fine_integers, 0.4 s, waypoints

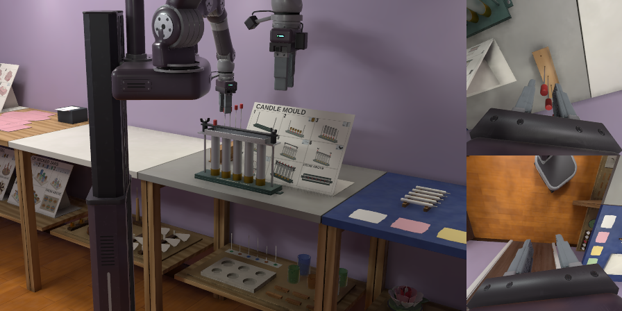R 300 -386 470, 0 0 -100, 42 91 0, 47. L 248 648 216, 0 -1 -100, -35 94 -1, 36. Base. Camera 66 -1661 649, 9 96 -26, 100 -9 1
29985,-38624,46979,-6736,-30632,-26,4667,24762,64826,21574,5537,-30858,161,3628,0,0,0

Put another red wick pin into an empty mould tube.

29971,-38633,46976,-6592,-30684,-68,4667,24744,64831,21633,5547,-30872,134,3628,-13,-1,7
